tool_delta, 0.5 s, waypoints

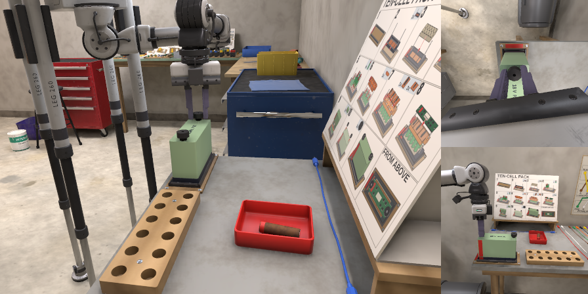R -60 203 728, 0 100 0, 100 0 6, 24. Camera 327, -1 37 93, 100 3 0

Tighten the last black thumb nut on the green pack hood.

R500500498499499500515
